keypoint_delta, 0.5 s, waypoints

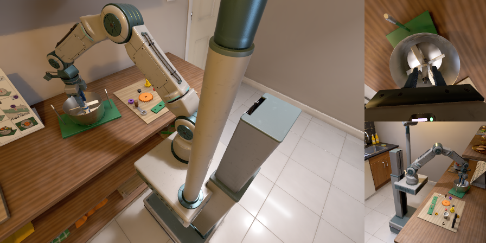R -468 562 624, -2 100 1, -21 -1 98, 37. Base. Camera 678, 4 74 68, 100 -6 0

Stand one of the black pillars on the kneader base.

R515429518499500501500500501 B500500500
